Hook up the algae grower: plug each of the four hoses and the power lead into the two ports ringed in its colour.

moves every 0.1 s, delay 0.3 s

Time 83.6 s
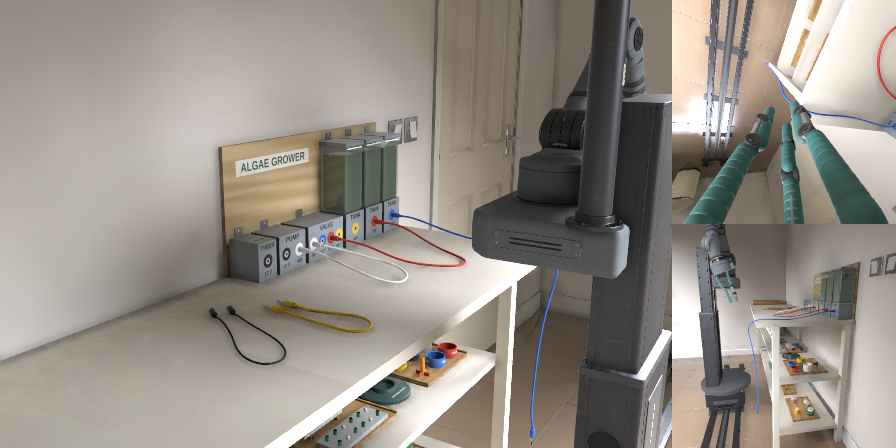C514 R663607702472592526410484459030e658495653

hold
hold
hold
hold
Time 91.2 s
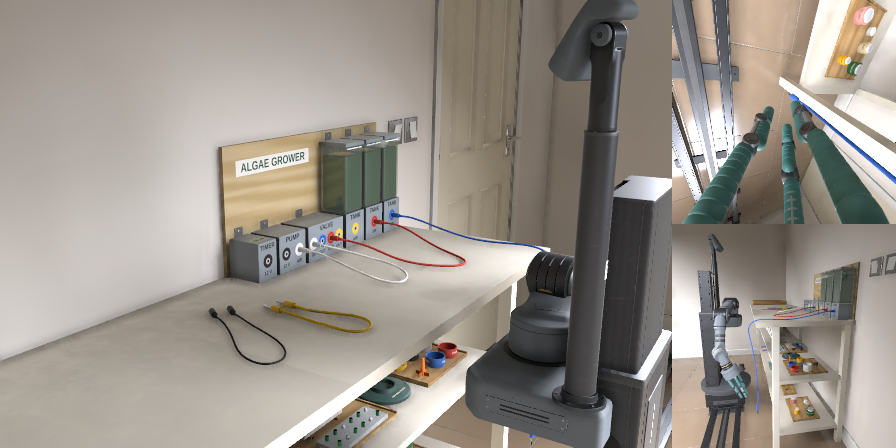C514 R658756709468590530408478467033e666636668

R500506500e500506500
hold
hold
hold
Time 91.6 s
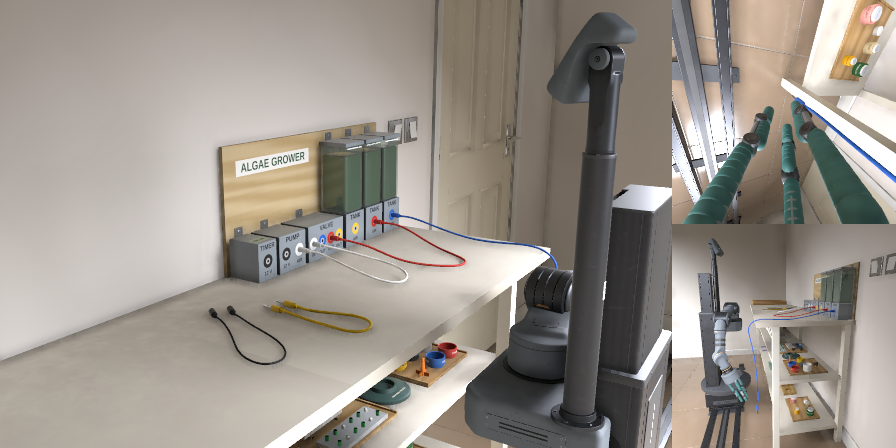C514 R658761709468590530408478467032e666641668

hold
R499508501
R497516502501500500500
R491524508502500501500
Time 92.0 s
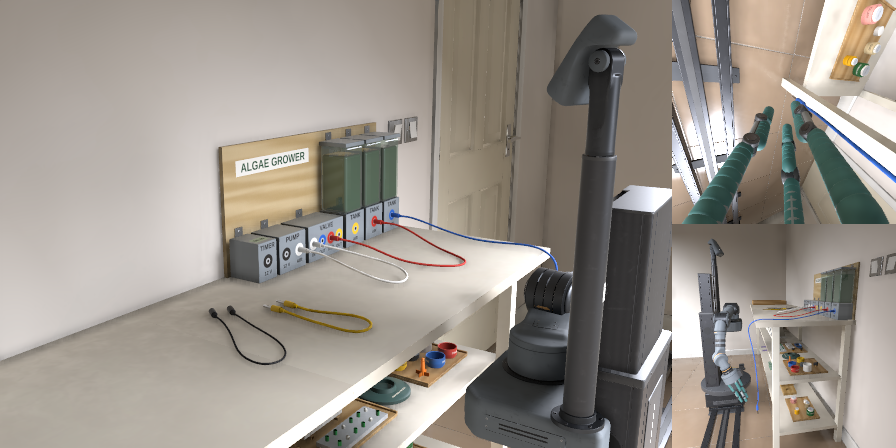C514 R658762709468590530408478467032e666641668

R485528514503500501500
R480525518503500501500
R480518519
R483512516
